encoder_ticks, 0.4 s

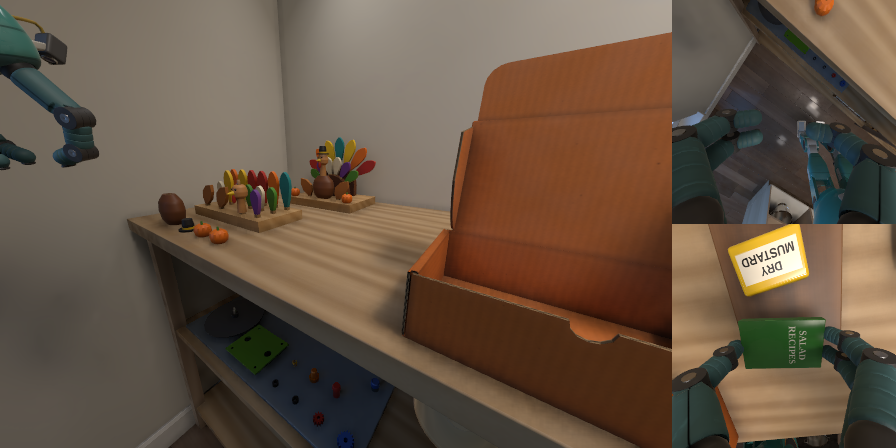R joints 117 110 -123 108 -83 69 -33, 360 -517 962, 7 -6 -100, -66 -75 0, 85, tips 0 -53 145, 12 49 147, -12 49 146. L joints 122 87 -106 110 -75 74 -47, 454 319 1067, 18 0 -98, 0 -100 0, 42, tips 0 30 129, 12 -29 130, -12 -29 130. Torso joints 480. Base. Head 0 17. Camera 202 0 1080, 96 0 -30, 0 -100 0
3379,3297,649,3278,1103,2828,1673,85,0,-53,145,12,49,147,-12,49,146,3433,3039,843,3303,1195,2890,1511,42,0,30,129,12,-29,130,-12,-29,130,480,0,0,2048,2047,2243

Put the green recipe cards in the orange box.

3432,3390,748,3429,1140,2999,1696,70,0,-40,145,12,40,147,-12,37,146,3433,3038,843,3303,1194,2890,1511,43,0,30,129,12,-30,130,-12,-30,130,480,0,0,2048,2049,2244
